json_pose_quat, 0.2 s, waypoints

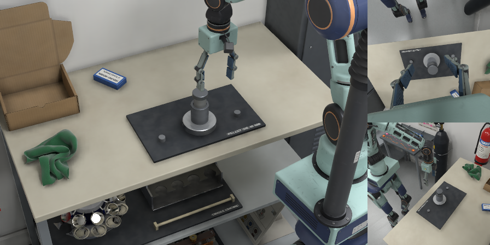R 467 88 249, 1 1 -100, 0 100 1, 95. Base. Camera -678 949 1353, 62 -41 -67, -55 -84 0
{"arm": {"position": [0.467, 0.088, 0.249], "rotation": [0.004, -0.001, 1.000, 0.004], "gripper": 0.095}, "base": [0.000, 0.000, 0.000]}

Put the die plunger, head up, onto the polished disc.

{"done": true}
